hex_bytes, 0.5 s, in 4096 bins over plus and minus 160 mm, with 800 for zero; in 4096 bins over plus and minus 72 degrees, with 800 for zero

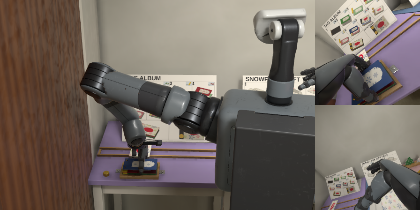R 496 574 1427, -80 50 33, 39 1 92, 96, tips 17 -13 122, 29 106 123, 6 107 125, -18 107 121. L -71 945 1503, -1 100 2, -4 2 -100, 75, tips 17 0 124, 28 -91 124, 6 -92 125, -13 -42 57. Base. Camera 1787, 0 42 91, 100 1 0

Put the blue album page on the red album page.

8008008008008008000008008008008008008008008008008008008007F980686A8008008005F3800800800800800800800800800800800800800800800
